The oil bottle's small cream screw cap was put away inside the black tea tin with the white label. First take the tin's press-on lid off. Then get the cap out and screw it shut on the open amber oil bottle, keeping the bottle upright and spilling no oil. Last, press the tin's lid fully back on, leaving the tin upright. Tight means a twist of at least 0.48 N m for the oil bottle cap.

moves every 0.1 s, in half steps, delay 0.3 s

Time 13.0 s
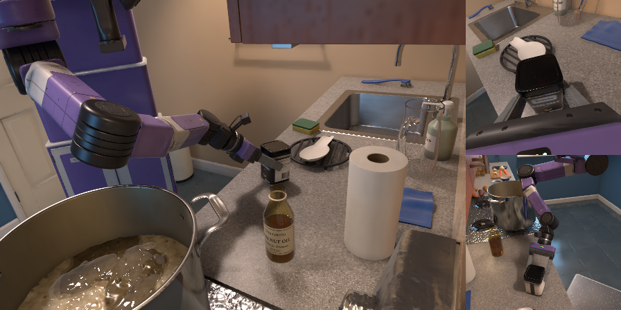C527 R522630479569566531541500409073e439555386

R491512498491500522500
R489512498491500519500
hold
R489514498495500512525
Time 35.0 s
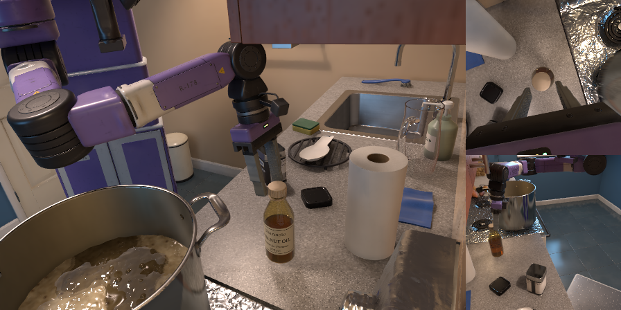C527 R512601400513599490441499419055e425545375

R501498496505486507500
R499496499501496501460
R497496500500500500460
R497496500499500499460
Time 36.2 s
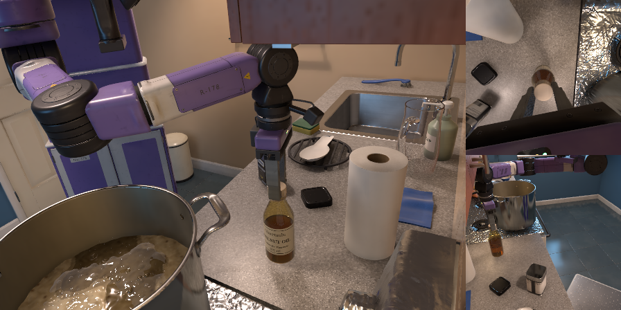C527 R515602397500600500465500406038e432543379

hold
R499502501
R499508501500502500500
R497512500
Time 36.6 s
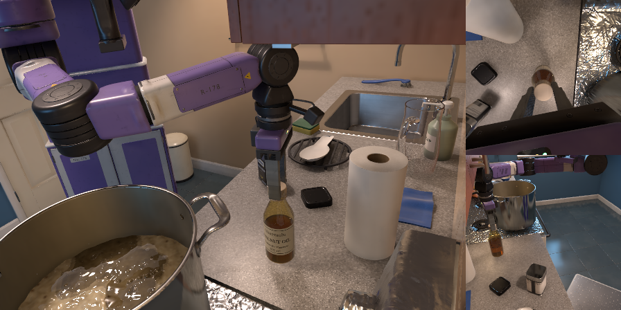C527 R515602397500600500465500406038e433543379

R497516500501504499500
R497518500501514499500e493508496
R497518500501530499500e493508496
R497518500501554499500e494514497
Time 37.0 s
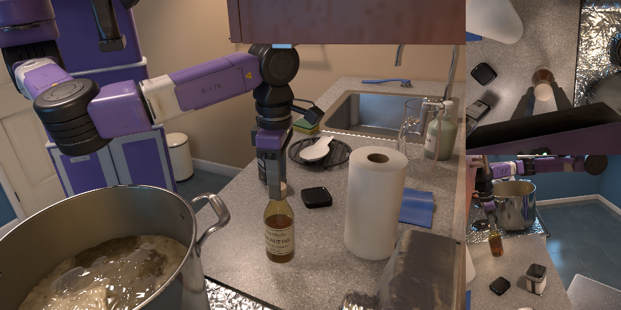C527 R515602397500600499465499406038e433543379

R497520500501578499500e496520499
R497520500501594499500e497524500
R497520500501604499500e497522500
R497520500501608499500e493522499
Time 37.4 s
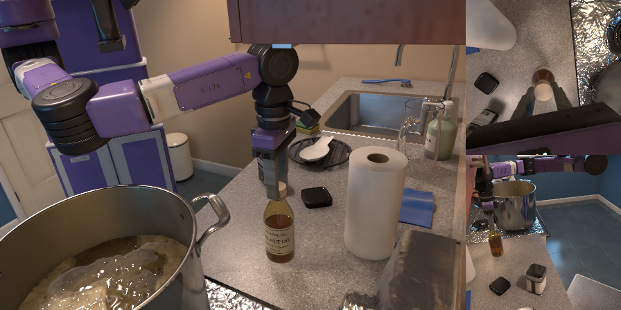C527 R515602397500600499444499417038e433543379

R497520500501608499500e494528500
R499522499500608497500e494528500
R500522500500608497500e494526500
R499522499500608497500e494526500
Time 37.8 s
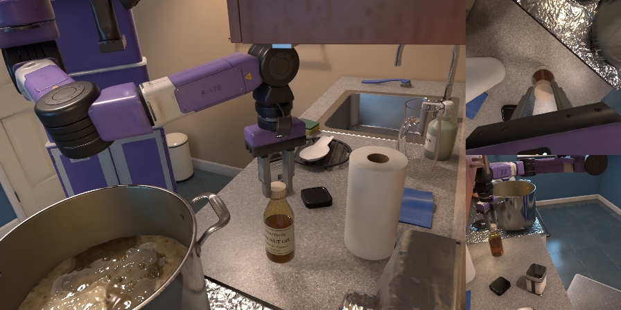C527 R515602397499600500403499477038e433545380

R499522499500606497500e494528500
R499524499499606499500e496526502
R500524500499608499500e497528503
R499524499499608499500e496524502
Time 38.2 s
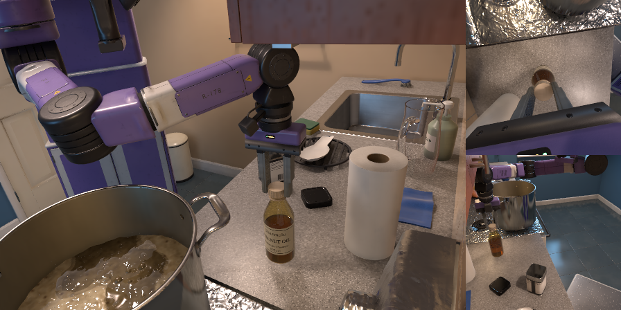C527 R515602397499600500416499555038e433548380

R499524499499608499500e493506496
R499524499499608499500e493506496
R499526499497608500500e496520502
R499526499499608501500e499524504
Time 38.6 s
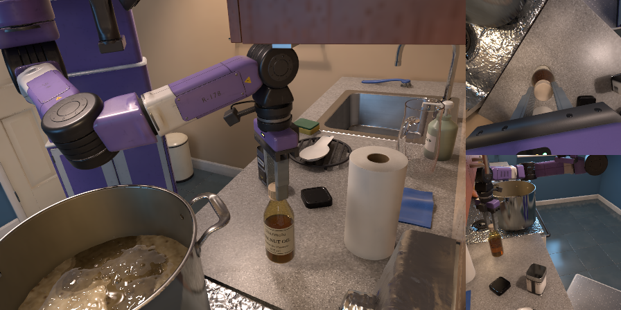C527 R515602397500600501481499598038e433551381

R499526499500606500500e497514500
R499526499499600501500e494502497
R497526497499590501500e497510500
R497528497499570501500e496520502
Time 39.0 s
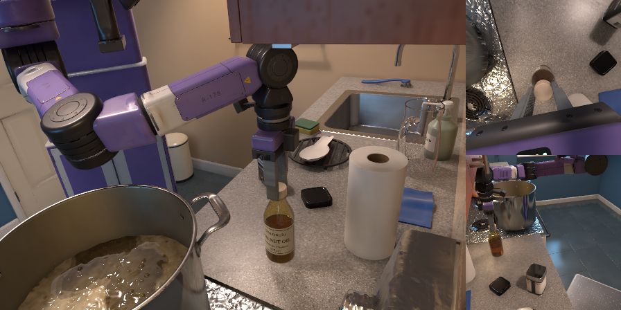C527 R515602397500600501557499582038e433551381

R497528497499552501500e497520503
R497532497499542501500e497520503
R496534499499538501500
R496536499499538501500
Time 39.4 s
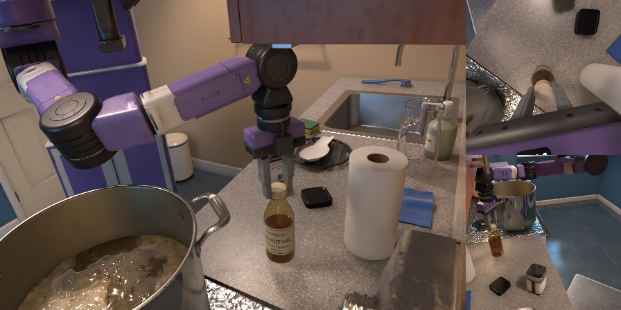C527 R515602397501600500595499531038e433550380

R497538497500538503500
R497540497500534503500
R496542499500530503500
R494544497500528503500
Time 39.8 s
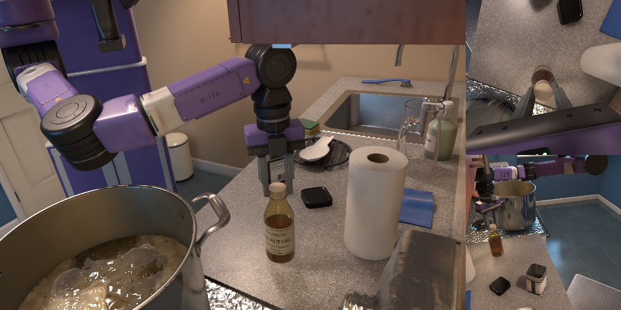C527 R515603397501600500600499502038e433551381

R493544499500526503500
R493546499502526504500
R493548502502528504500e495526503
R493548502501526501500e494524500
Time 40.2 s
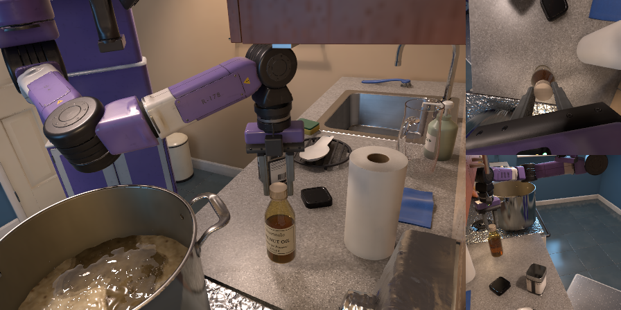C527 R516603397502600499598498481038e433553381

R493548502503522503500
R493548502503514503500
hold
hold
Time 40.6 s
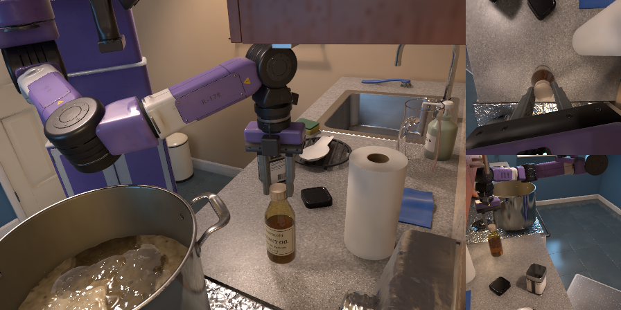C527 R516603397502600499593498464038e433553381

R495536503e494506497
R496524502e497488495
R496510502e498488496
R497500503
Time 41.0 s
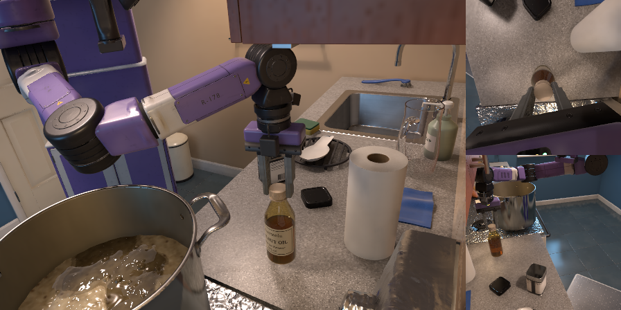C527 R516603397502600499592498460038e433553381

R497498503
R496498502501502501523
hold
hold
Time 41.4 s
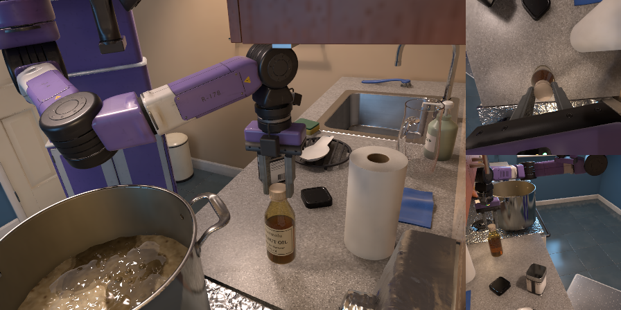C527 R516603397501600500591499459038e433550380

hold
hold
hold
R500494500492500491535
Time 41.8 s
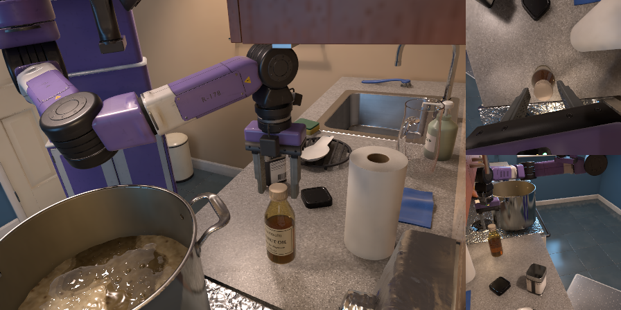C527 R516603397501600500591499458061e433550380

R501490499482500478500
R500484497474500466500
R495480503472498459500
R470472527474498463500
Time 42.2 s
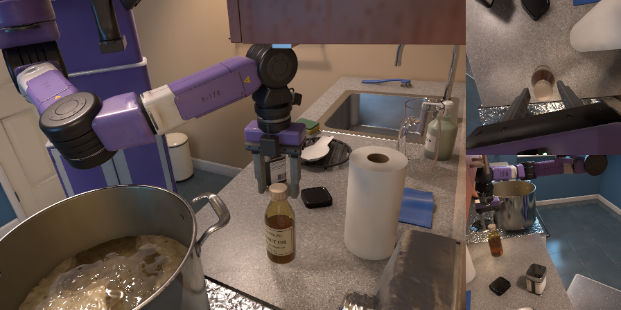C527 R516602397503600498591496458061e432550380

R449470548479498473500e451506477
R452474554482484484500e467494483
R466482547480464495505e484484491
R487490539473444506500e501468496
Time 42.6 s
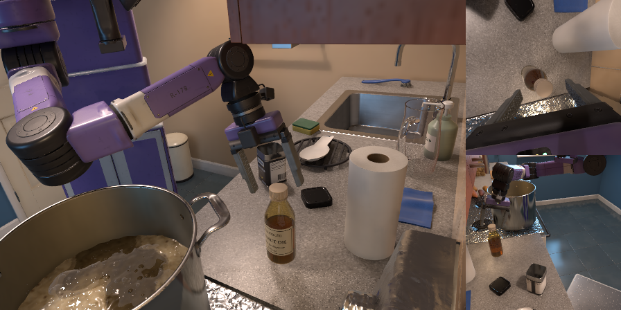C527 R515599397527594481587468462096e420553373

R505496534470430516500e508460497
R516500530466418520500e517450502
R523502528463408523500e517446502
R524504527460404523500e520448505
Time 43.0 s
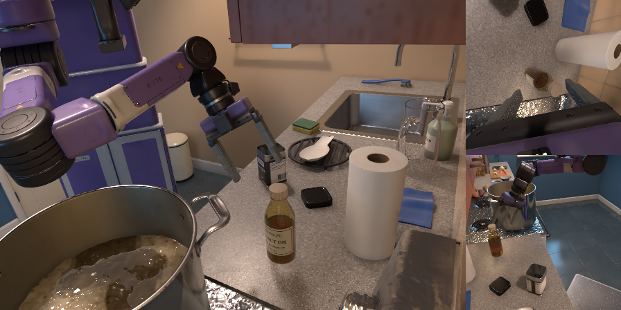C527 R507594409542587473589455492101e416550371

R527502527459404522500e523448507
R526504528460404521500e520452510
R527502527459404519500e522454512
R526506528457404518500e521458513
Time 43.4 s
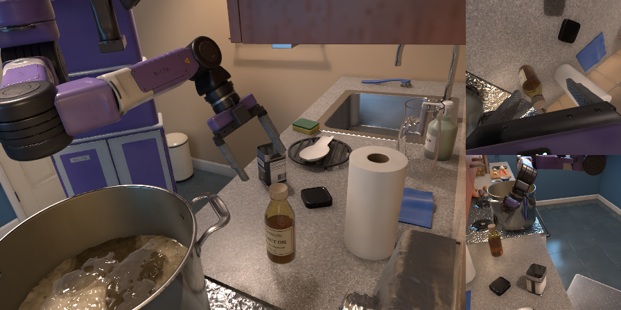C527 R511595415544587478576477561101e420538371

R527502527458404516500e519454515
R526504528457404515500e519460515
R527500527457402512500e522462517
R526504528457402512500e522464520
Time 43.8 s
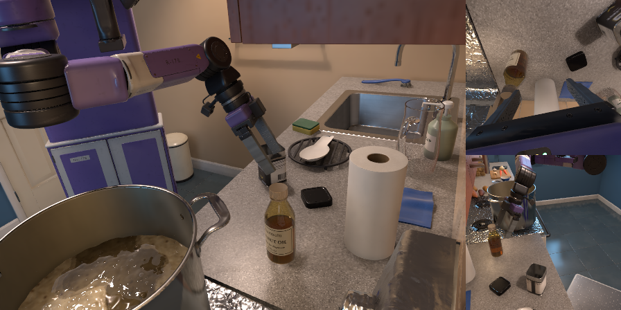C527 R518597421546587482516511598101e425528374

R525504526455404511500e524468521
R527502527455404508500e524472521
R527502527454404507500e522470523
R524504527452404505500e523470526
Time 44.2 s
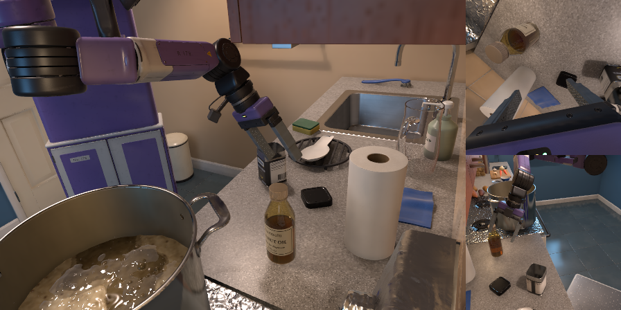C527 R524598427548587489446539574101e430519378

R527502527453404504500e523472526
R527502527453404501500e523476526
R525504526452404500500e523480526
R526506528450406498500e524482527
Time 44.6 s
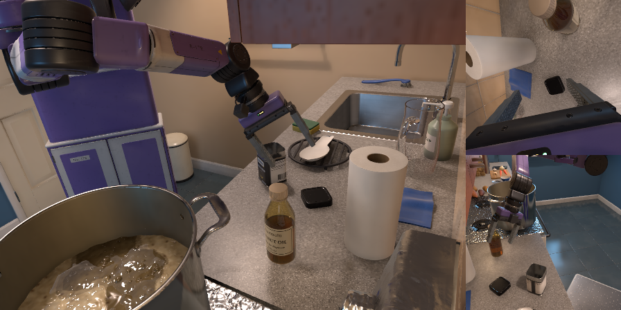C527 R530600432549587493413550503101e435513384

R526508528452408497500e524492524
R524512524455416497500e519516512
R521518522460424497500
R518524522467436498500
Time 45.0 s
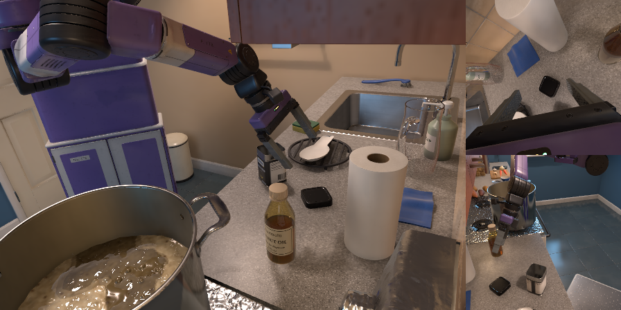C527 R536601438552586499439536429101e441508390

R517530520473448497500
R517554518480464498500
R514572515489480501500
R509566511496492499500e523546513
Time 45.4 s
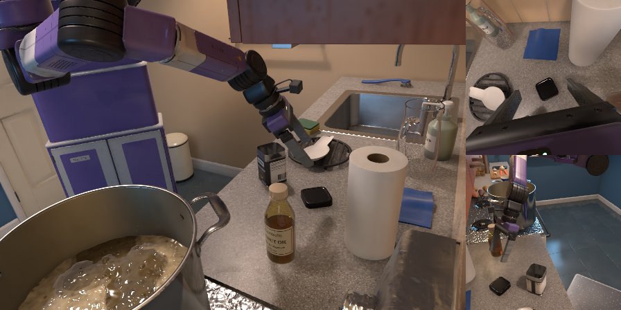C527 R542606444553585504491510401101e445511394

R505544507
R499520504
R497502500500500500500
R497496500
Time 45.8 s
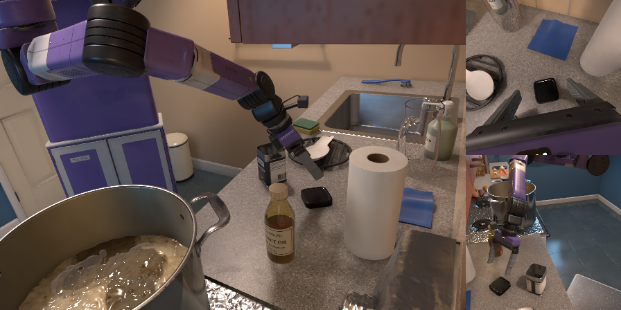C527 R545620447552585505509500400101e451519397

hold
R499500501
R500510500
R503526500
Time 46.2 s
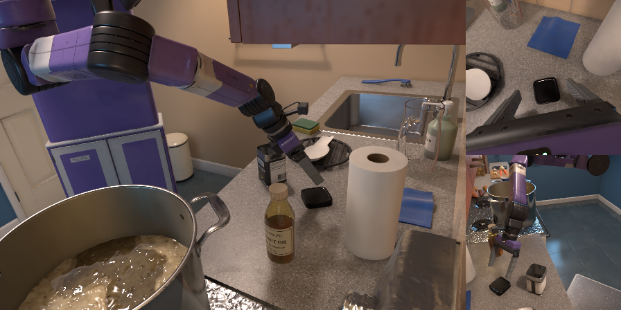C527 R545623447553585505510500400101e452522398

R507550501500502500500
R513568501e509580502
R510566501
R504552498499502499500
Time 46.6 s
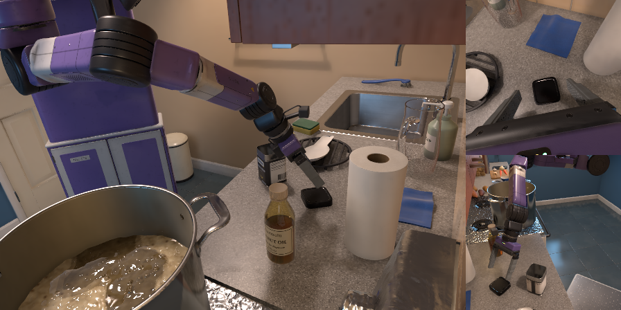C527 R546626447553585505509500400101e453524398

R500536500
R497526500
R499512501
hold
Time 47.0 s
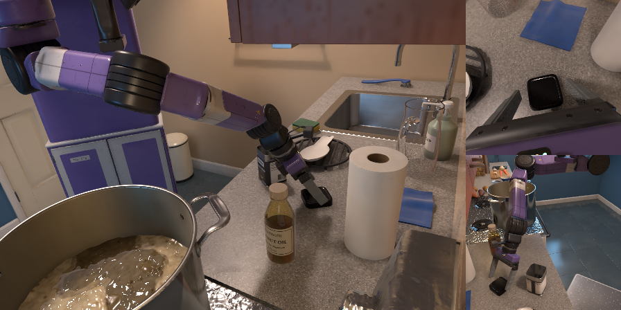C527 R549640447552585504508500400101e454538399

hold
R497496500501500499460
R497496500501500499460
R497496500500500500460
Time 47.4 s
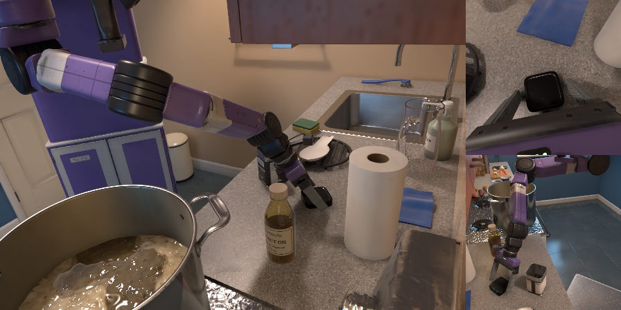C527 R549644447553585504508499400101e455542400

R499496501500500500460
R499498499500500500490
R497498500500500500490
R497496500500500500490
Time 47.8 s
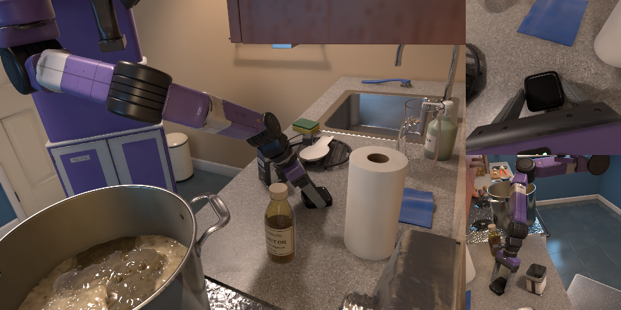C527 R549644447553585504508500400081e454542400

hold
hold
hold
hold
R499482501
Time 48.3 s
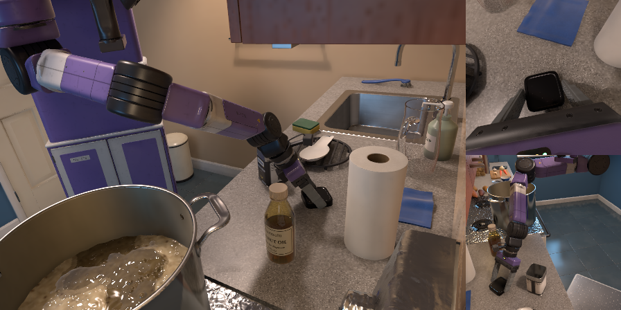C527 R549644447553585504508500400081e454542400

R499464501
R497438500
R497418500
R497404500
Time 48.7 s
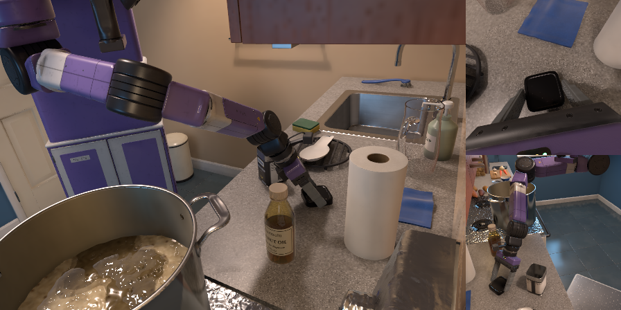C527 R549642447553585504508500400081e454541400

R492402503500498500500e487428491
R470412516500490500500e478430486
R446430530500480503500e471436482
R430456539500472503500e466456475
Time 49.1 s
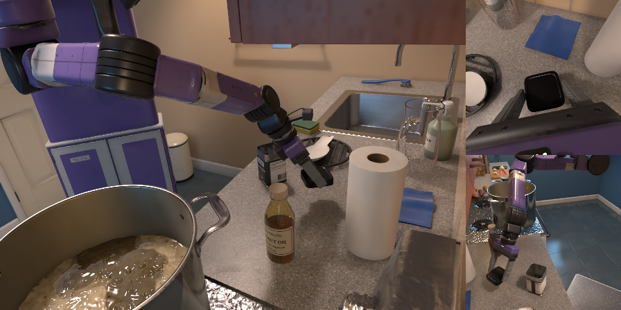C527 R548624447553584504508500400081e453530397

R424476540500470500500e466472472
R439488532500476500500e475482480
R459494522501484501500e485488489
R479496511
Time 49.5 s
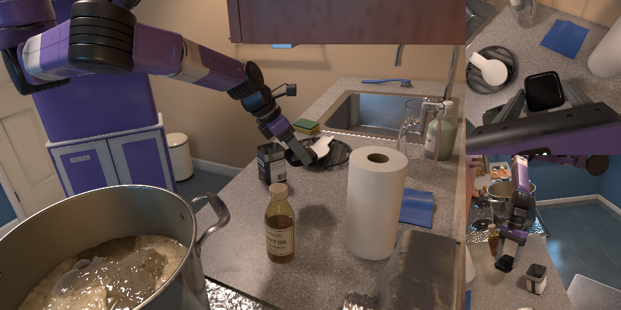C527 R536612453551585512524500403081e447517393

R492496503
hold
R499498501
hold
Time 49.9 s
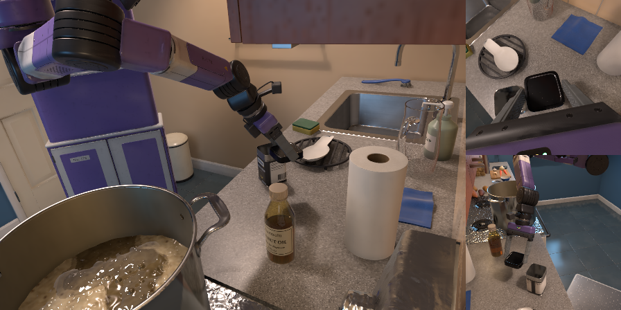C527 R529611457550585518533500406081e443514390

Re497520492
Re490542481
Re487558475
Re489554479
hold
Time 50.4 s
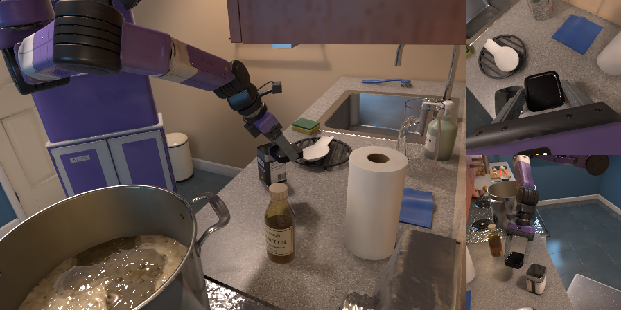C527 R529611457549585518533500406081e443515389

hold
hold
R494498516501500501500
R486498533503500505500
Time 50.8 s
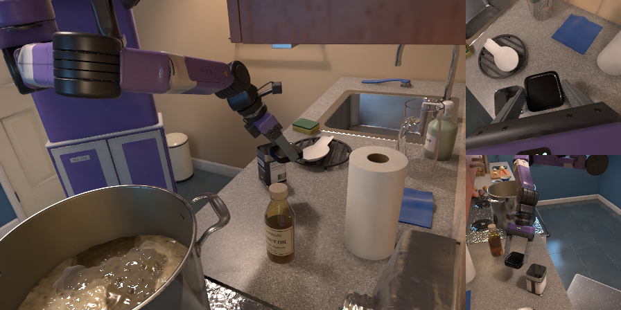C527 R529611457550585518533500406081e441525386

R479500556505498510500
R476500572505498512500
R475502579506500514500
R476502572506500514500
